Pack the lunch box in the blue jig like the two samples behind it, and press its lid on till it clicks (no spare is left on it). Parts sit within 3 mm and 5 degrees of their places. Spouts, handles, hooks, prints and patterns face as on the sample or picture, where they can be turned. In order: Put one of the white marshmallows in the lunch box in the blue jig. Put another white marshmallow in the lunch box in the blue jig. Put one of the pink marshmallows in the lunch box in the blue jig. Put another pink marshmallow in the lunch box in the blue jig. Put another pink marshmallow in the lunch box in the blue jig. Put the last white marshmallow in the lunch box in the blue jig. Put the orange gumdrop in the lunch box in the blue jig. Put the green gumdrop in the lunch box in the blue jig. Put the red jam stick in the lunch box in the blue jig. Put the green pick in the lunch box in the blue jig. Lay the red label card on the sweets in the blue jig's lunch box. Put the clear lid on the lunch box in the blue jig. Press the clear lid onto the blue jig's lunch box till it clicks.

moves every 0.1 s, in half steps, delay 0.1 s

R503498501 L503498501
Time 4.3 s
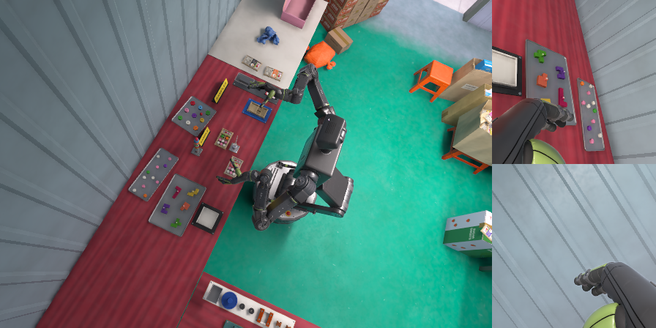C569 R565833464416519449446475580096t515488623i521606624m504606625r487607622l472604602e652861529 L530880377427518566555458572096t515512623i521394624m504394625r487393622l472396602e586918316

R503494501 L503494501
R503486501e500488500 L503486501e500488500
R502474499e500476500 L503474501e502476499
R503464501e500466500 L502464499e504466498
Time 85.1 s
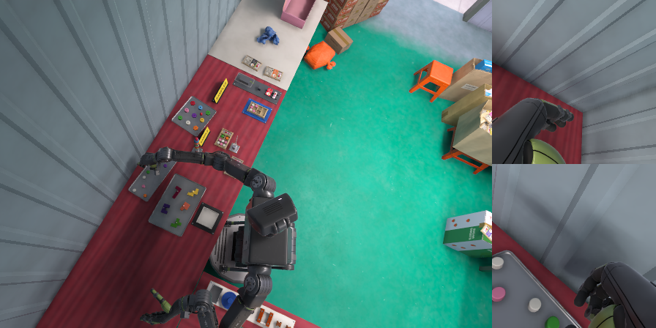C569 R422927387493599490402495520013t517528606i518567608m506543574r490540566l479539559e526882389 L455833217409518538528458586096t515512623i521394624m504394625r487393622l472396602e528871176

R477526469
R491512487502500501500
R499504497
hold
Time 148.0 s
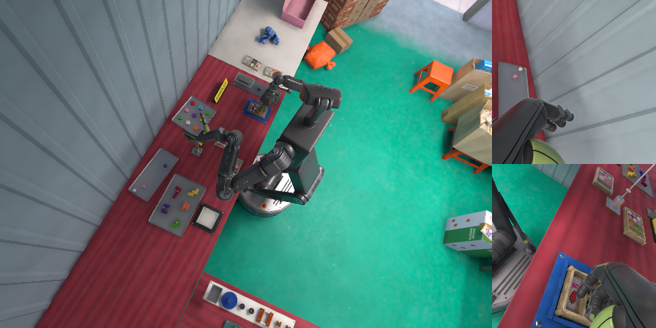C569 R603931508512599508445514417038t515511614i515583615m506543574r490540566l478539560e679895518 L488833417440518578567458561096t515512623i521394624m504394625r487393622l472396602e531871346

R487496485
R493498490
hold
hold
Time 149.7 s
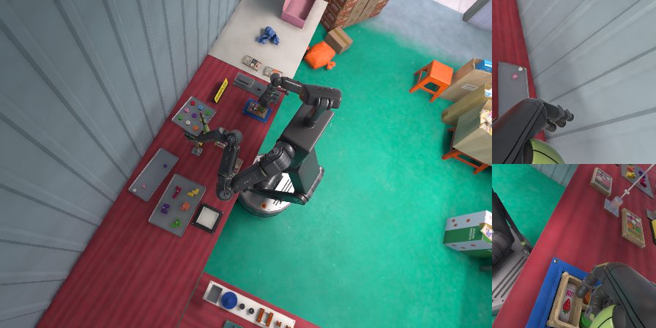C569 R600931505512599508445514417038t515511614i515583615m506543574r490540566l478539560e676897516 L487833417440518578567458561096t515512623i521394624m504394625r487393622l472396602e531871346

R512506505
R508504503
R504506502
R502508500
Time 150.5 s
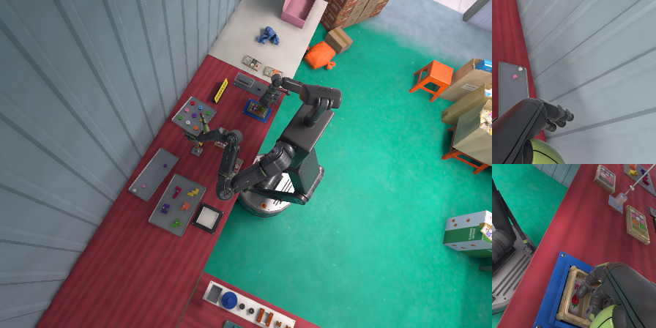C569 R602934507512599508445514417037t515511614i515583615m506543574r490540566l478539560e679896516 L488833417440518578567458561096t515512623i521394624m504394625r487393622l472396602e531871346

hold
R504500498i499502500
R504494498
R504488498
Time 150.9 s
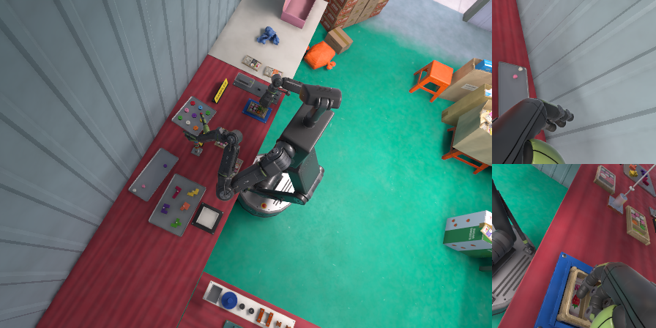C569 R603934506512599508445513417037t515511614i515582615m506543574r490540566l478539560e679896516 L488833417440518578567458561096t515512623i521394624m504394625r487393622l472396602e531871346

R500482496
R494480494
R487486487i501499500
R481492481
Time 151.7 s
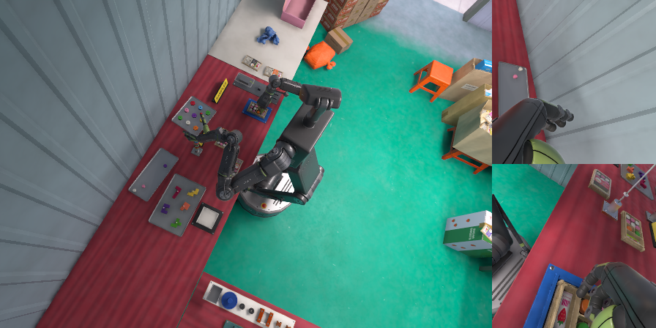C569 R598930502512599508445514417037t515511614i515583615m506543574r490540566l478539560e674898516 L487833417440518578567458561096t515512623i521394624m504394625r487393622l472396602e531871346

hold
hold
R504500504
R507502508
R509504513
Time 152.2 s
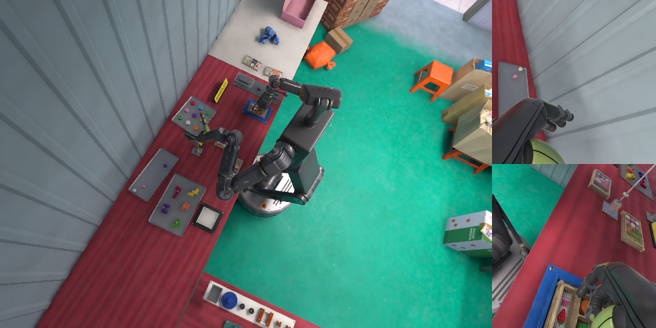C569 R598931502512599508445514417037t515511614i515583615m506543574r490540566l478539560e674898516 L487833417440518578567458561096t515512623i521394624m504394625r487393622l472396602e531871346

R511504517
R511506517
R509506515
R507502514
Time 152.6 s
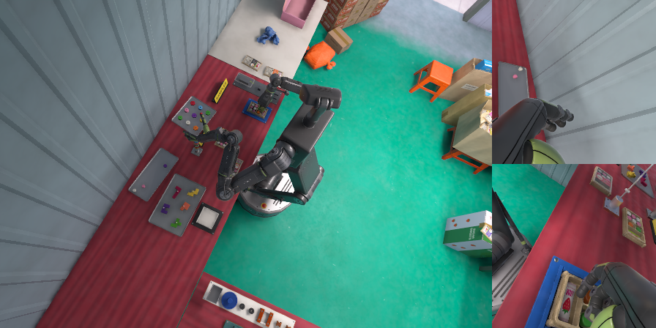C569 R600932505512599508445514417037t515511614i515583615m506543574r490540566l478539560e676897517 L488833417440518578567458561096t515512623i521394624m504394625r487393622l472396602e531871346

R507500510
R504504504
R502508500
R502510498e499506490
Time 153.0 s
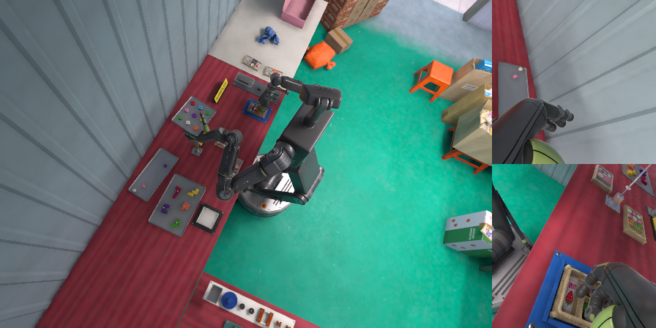C569 R601933507512599508445514417037t515511614i515583615m506543574r490540566l478539560e677896517 L488833417440518578567458561096t515512623i521394624m504394625r487393622l472396602e531871346

R502508498
R502504498
hold
R502492500
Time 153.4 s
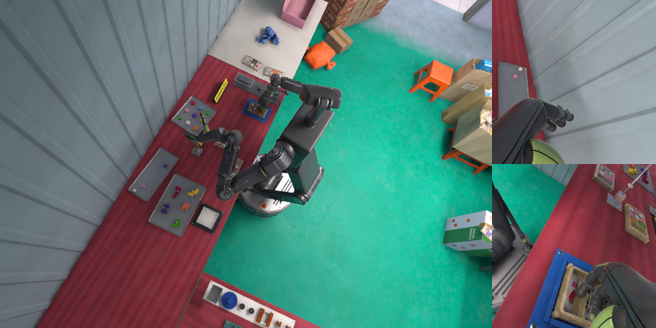C569 R601935507512599508445514417037t515511614i515583615m506543574r490540566l478539560e677897516 L488833417440518578567458561096t515512623i521394624m504394625r487393622l472396602e531871346

R502486500
R500480496
R495480492
R487486487
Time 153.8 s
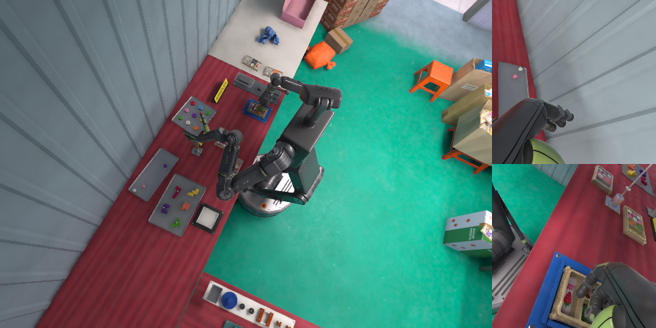C569 R601932507512599508445514417037t515511614i515583615m506543574r490540566l478539560e677896517 L488833417440518578567458561096t515512623i521394624m504394625r487393622l472396602e531871346

R481492481
R481496481
R485498485
R493498490
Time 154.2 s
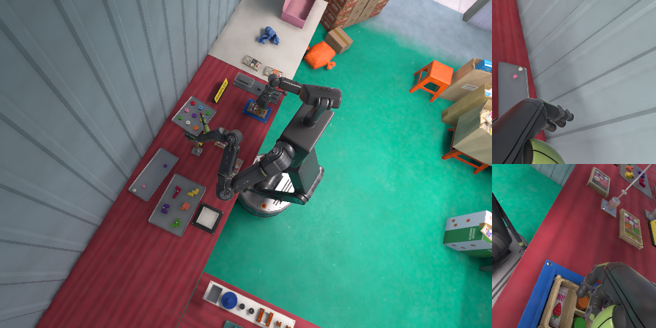C569 R596931503512599508445514417037t515511614i515583615m506543574r490540566l478539560e673898516 L487833417440518578567458561096t515512623i521394624m504394625r487393622l472396602e531871346

R500498496
hold
hold
R495484512t500498503i499504506
R484470529498498502500t500490509i499514510
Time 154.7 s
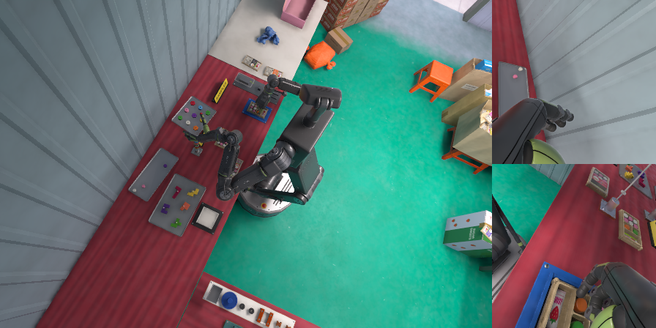C569 R596931503512599508445514417037t515511614i515583615m506543574r490540566l478539560e672898516 L488833417440518578567458561096t515512623i521394624m504394625r487393622l472396602e531871346

R471464552498494504500t499487509i500513509
R463466571496492504500t498490506
R455474583494490506500t502496502e444482530
R452484589495490508500t502498500e440482526
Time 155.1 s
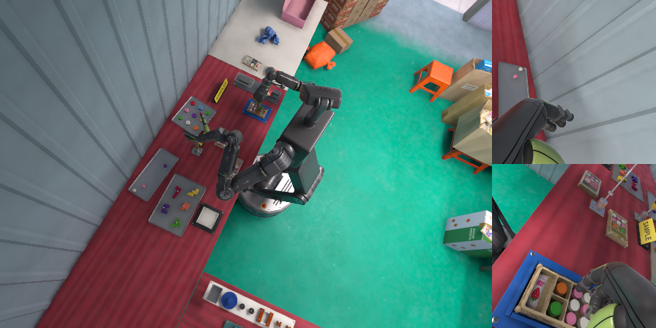C569 R590924513510599507448511415057t514498624i515597625m506543574r490540566l478539560e664895522 L488833417440518578567458561096t515512623i521394624m504394625r487393622l472396602e531871346

R450490590495488508500t501499500
R450492592495488508500
R450496592494490506500
R450498590494492506500
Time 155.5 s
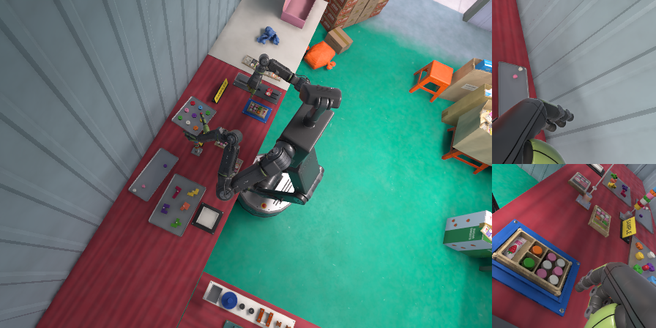C569 R580922530504600503454505411058t516497624i515597625m506543574r490540566l478539560e650890528 L488833417440518578567458561096t515512623i521394624m504394625r487393622l472396602e531871346

R454500585496492506500
R457502579498494504500
R468502560
R479502540
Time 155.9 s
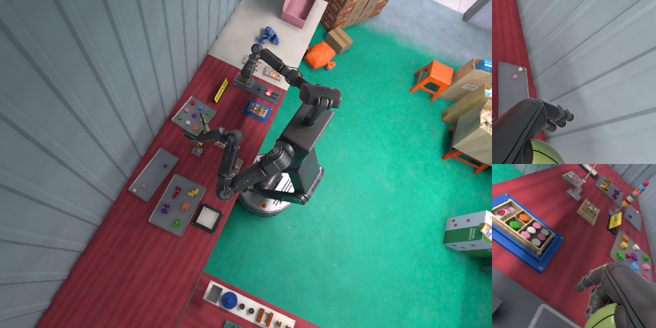C569 R568923551500600498460498408059t515497624i515597625m506543574r490540566l478539560e633880533 L488833417440518578567458561096t515512623i521394624m504394625r487393622l472396602e531871346

R491502521
hold
R502498500
hold
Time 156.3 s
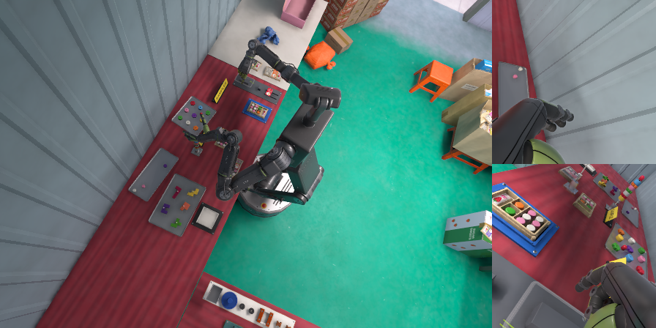C569 R565923557500600498461498408059t515497624i515597625m506543574r490540566l478539560e627874534 L487833417440518578567458561096t515512623i521394624m504394625r487393622l472396602e531871346

hold
Rt500499500i501501500m500500504
R502498498t500496500i504504500m499502521
Rt500493499i506507499m498523542
Rt500493499i507507499m500555545
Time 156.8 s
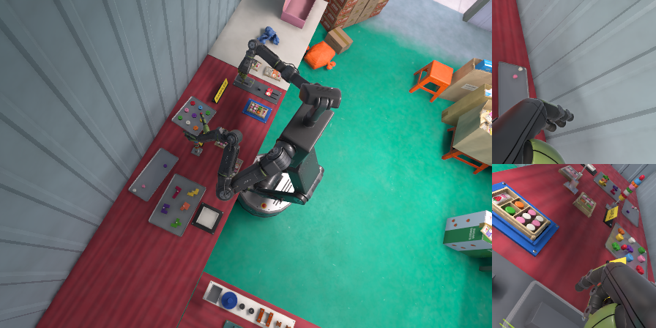C569 R564923557500600499460499408059t515496624i516598625m506543577r490540566l479539560e627874534 L488833417440518578567458561096t515512623i521394624m504394625r487393622l472396602e531871346

Rt500495499m501554529
Rm502537510
Ri501500500m501518500
hold
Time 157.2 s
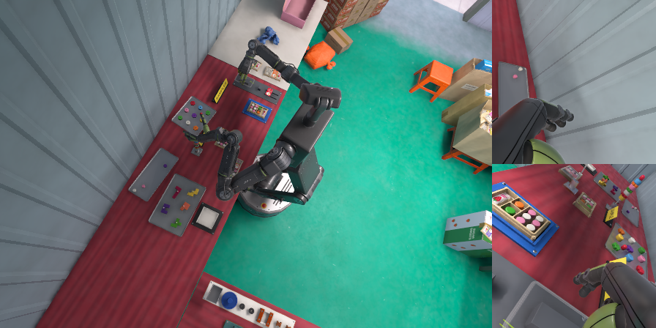C569 R564923557500600499460499408096t515488623i523606624m506598626r490540566l478539560e627874534 L488833417440518578567458561096t515512623i521394624m504394625r487393622l472396602e531871346

R502500498t500504501i500495501m500498499
R504508500m500497499
R506516502t500507501i500494501m500496500
R506522502500502500500m501500500
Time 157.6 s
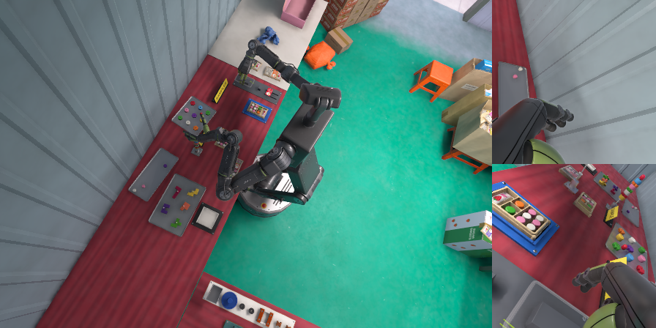C569 R564923557500600499460499408096t515490624i523603625m506602626r490540566l478539560e627874534 L488833417440518578567458561096t515512623i521394624m504394625r487393622l472396602e531871346

R506522500t500504501m500498500r500500499l500500499
R504518500t500502500i500498500m500496500l501500500
R502512500t500503500i500499500m500499500l500500499
Rr500500498l500501499
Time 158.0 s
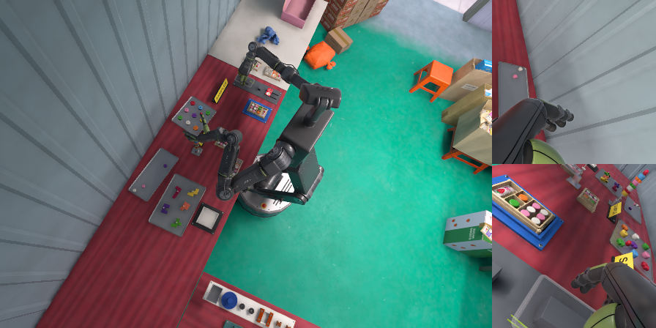C569 R566929557500600499460499409088t515496625i523598626m506599625r490540566l479539559e626875533 L488833417440518578567458561096t515512623i521394624m504394625r487393622l472396602e531871346

Rt500501500i500499500m500498500r499500500l500501500
R502498498t500501500m500497500r500500499l500500499
Rt500504500i500496500m500495500r500500501l500500501
Rm500495500r500500501
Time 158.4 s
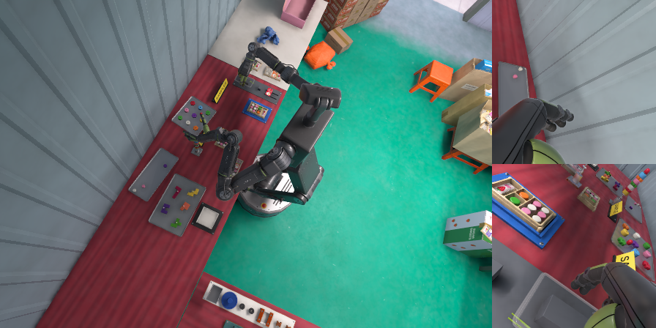C569 R565930557500600499460499409084t515498625i523597626m507597625r490540565l479540559e626875533 L488833417440518578567458561096t515512623i521394624m504394625r487393622l472396602e531871346

Rt500504500i500497500m500495500
Rt500503500i500497500m500495500
Ri500497500
Rt500499500i501500500m499500500
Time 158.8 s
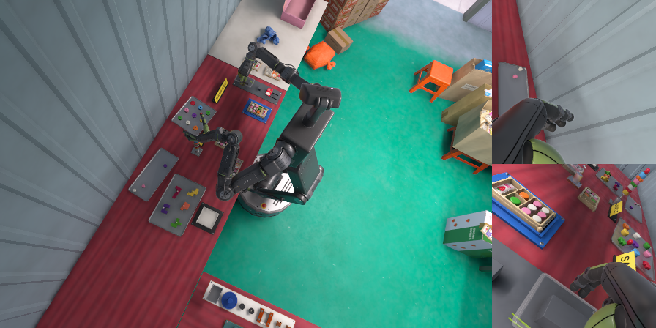C569 R565930557500600499460499409075t515503625i523593626m506592625r490540566l478539559e626876533 L488833417440518578567458561096t515512623i521394624m504394625r487393622l472396602e531871346

Rt500503500i500501500m500499500r500500499l501500499
Rr500500498l501500498
hold
Ri500499500m500498500r500501498l500500498
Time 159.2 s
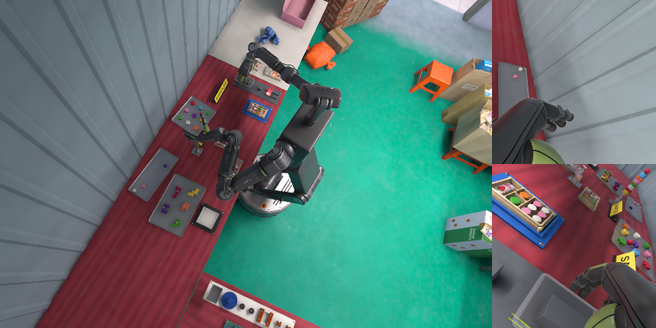C569 R565930557500600499460499409074t516503624i523593626m506592625r490540565l479540558e626876533 L488833417440518578567458561096t515512623i521394624m504394625r487393622l472396602e531871346

Rt499502500
hold
R496496500r500500499
R488494505
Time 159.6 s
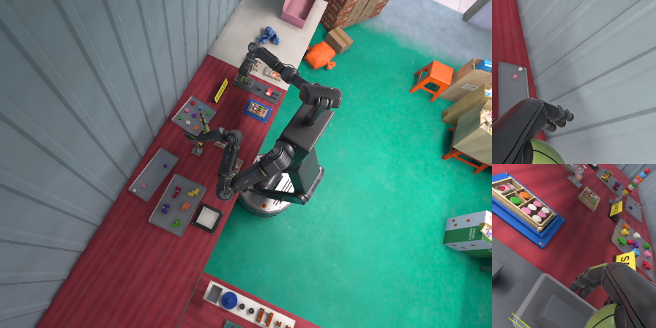C569 R565930557500600499460499409074t515503624i523592626m506592625r490541563l479540557e626876533 L488833417440518578567458561096t515512623i521394624m504394625r487393622l472396602e531871346

R482496507
R482496507
R482498505
R488498505t500502500
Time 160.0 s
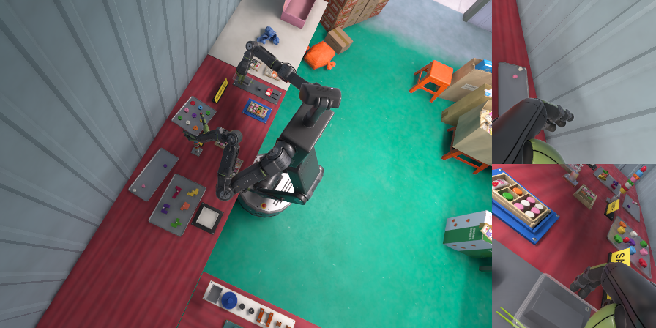C569 R561929559500600498460498409074t515503624i523592626m506592625r490541563l479539557e620871532 L487833417440518578567458561096t515512623i521394624m504394625r487393622l472396602e531871346

R494498502t500501500m500499500
Rt500499500i500501500m500501500
Rt500497500i500504500m500504500
Rt500495500i500505500m500505500
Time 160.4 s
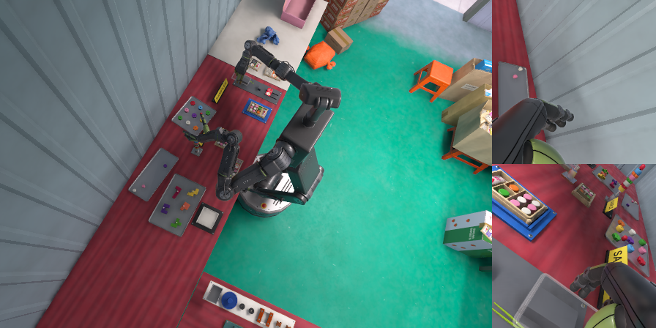C569 R560930560500600499460498408075t515502624i523593626m506592625r490541563l479539557e616867532 L488833417440518578567458561096t515512623i521394624m504394625r487393622l472396602e531871346

Rt500495500i500502500
Ri500501500r500500502l500500502
hold
Rr500500502
Rr500500502l500500501
R504496498
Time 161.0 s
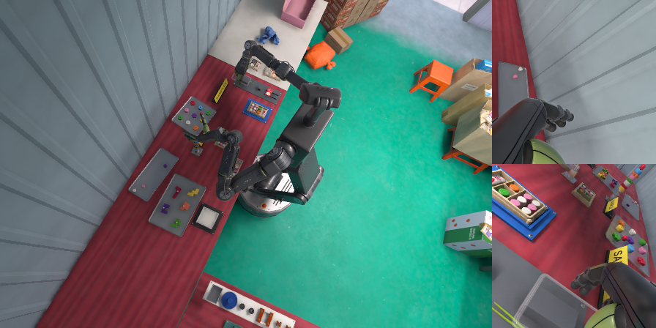C569 R560930560500600499460499409085t515497624i524597626m506597625r490541565l478539558e616867532 L488833417440518578567458561096t515512623i521394624m504394625r487393622l472396602e531871346

R504484498l501500501
R504474498
R508470497500508500500
R514474497500518500500
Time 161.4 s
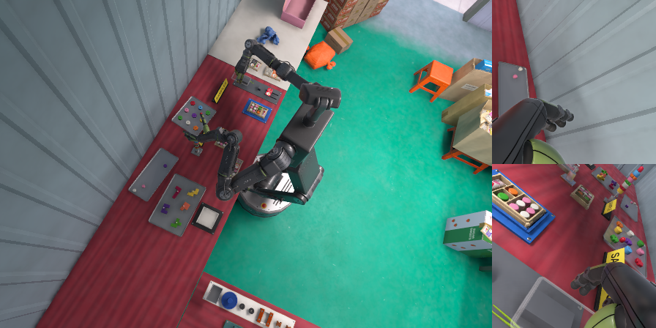C569 R560926560500600499459499409085t515497624i524597626m506597625r490541566l479539559e617868533 L487833417440518578567458561096t515512623i521394624m504394625r487393622l472396602e531871346

R518482497500526500500
R518486497498530502500
R516490497498530502500
R518492499500532500500
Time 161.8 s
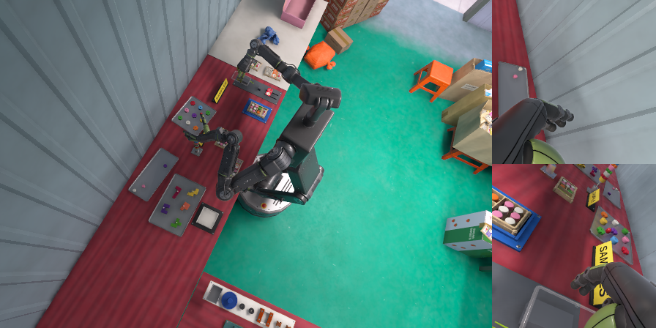C569 R563923559499600499442498418085t515497624i524597626m506597625r490541566l479539559e629876534 L488833417440518578567458561096t515512623i521394624m504394625r487393622l472396602e531871346

R520494497500532500500
R522494497498528500500
R516496497498518500500
hold
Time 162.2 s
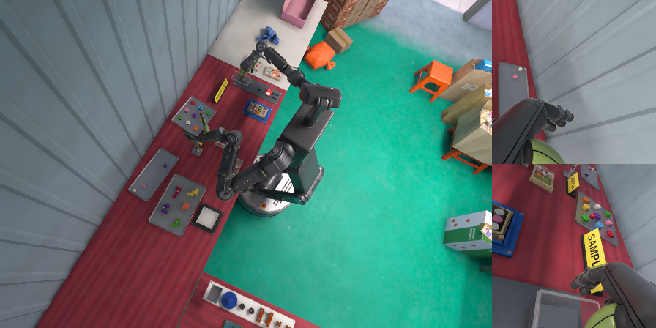C569 R567922559499600499426498433085t515497624i524597626m506597625r490541566l479539559e639882533 L488833417440518578567458561096t515512623i521394624m504394625r487393622l472396602e531871346

hold
hold
hold
hold
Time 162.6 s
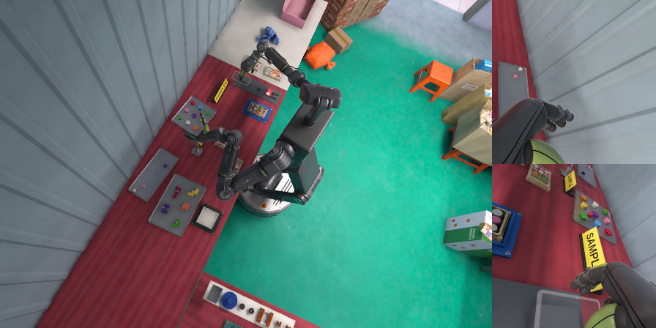C569 R567922559499600498425498434085t515497624i524597626m506597625r490541566l479539559e640883533 L487833417440518578567458561096t515512623i521394624m504394625r487393622l472396602e531871346

Rt500499500i499501500m500494499
Rt500496500i496504500m499473492
Rt500493500i493507499m499452471
Rt500493499i493507498m500456455
hold
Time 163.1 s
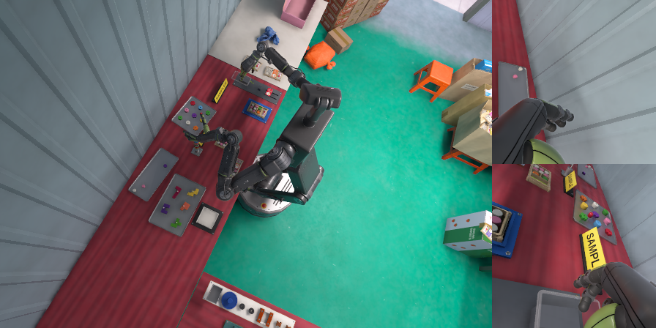C569 R567922559499600498425498434073t515492624i518603625m504558608r490541566l479539559e640883533 L488833417440518578567458561096t515512623i521394624m504394625r487393622l472396602e531871346

Rm501493480
Rt501499500m500498493
Rm500500495
R502496500500504500500t500505501i499495501
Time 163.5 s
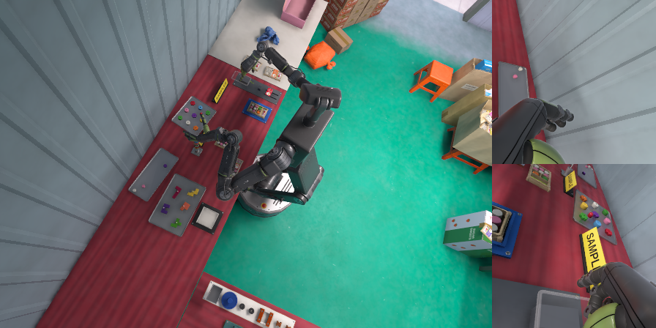C569 R567922559499600498425498434071t515488623i515605624m506543577r490541566l479539559e640883533 L488833417440518578567458561096t515512623i521394624m504394625r487393622l472396602e531871346

R510498497500526500500t500512501i500489501
R518498497498550500500t500513501i500486501
R520500497498562500500t500511498i500487494
R518498495498564500500t500510493i500487487
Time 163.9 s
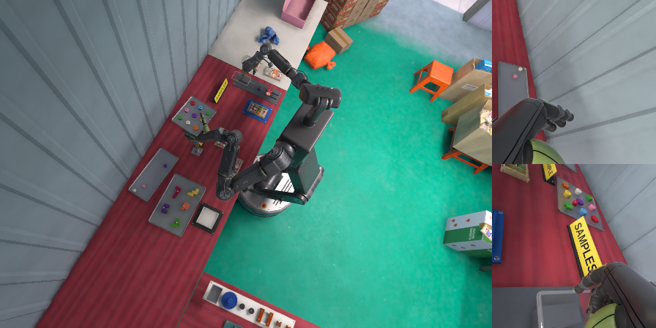C569 R569922559499600498414498449056t515498624i515594625m506544575r490541566l479539559e647886531 L487833417440518578567458561096t515512623i521394624m504394625r487393622l472396602e531871346

R516498495498564500500t500512485i501488483
R514500497498564500500t500511484i501490488
R512502495498564500500t501511489i501490495
R512500495498564500500t501512495i501490499
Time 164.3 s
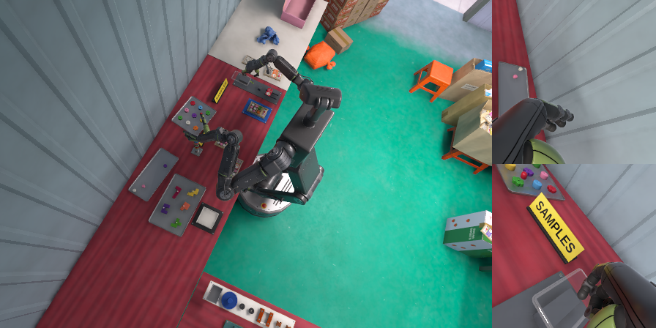C569 R572922558498600498400498495032t516513611i516577609m506544575r490541566l479539559e658892526 L488833417440518578567458561096t515512623i521394624m504394625r487393622l472396602e531871346

R512500495496564500500i501488500
R512502497496564500500t501510499i500495500
R512504495498564500500i501495500
R510504497500564502500t501505500e483534455
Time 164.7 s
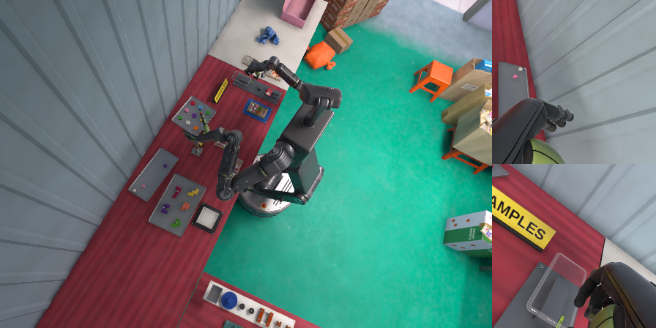C569 R575923558497600497412498547013t517527606i517566608m506544574r490541566l479539559e662898519 L488833417440518578567458561096t515512623i521394624m504394625r487393622l472396602e531871346

R510504497498564502500t500497500i500498499
R510506497498564500500t500498499i501495498m500500498r500500499l500500499
R510506497498564500500t500502500i500499500m500500499r500499500l500499500
R508508495498564500500m500500501
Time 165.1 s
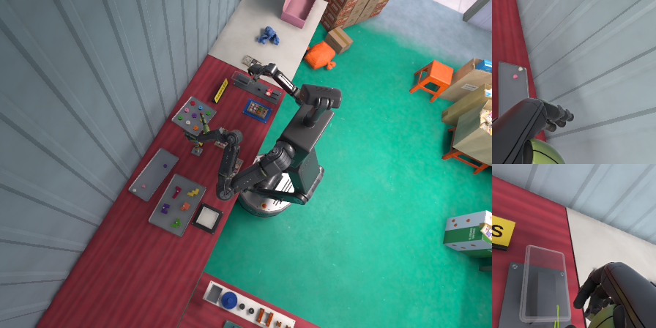C569 R577924557495600499444498583010t517527606i518562607m506544573r490541566l479539559e658905509 L488833417440518578567458561096t515512623i521394624m504394625r487393622l472396602e531871346

R506508496500564500500t500499500i500500501m500500501l500500501
R506510498500564500500t500502499i500497499m500500499r500501499l500501499
R506512498500564502500t500500499i500499500m500500499r500501500l500501500
R504514498500562500500t500504499i500498499m500500499r500501499l500500499e453500483
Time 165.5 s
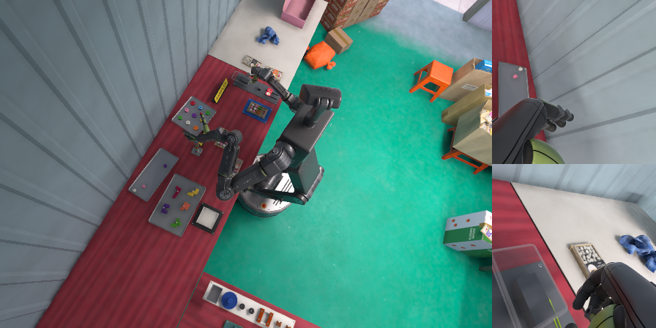C569 R578926556493600501489498599007t517530606i518561607m506544573r490540565l479539559e648909501 L487833417440518578567458561096t515512623i521394624m504394625r487393622l472396602e531871346

R504514498500558500500t500501501i499502501m500500501r500500501l500500501e464494500
R506516500500550500500t500500501e468494498
R504510500500528500500
R502502500i500501500
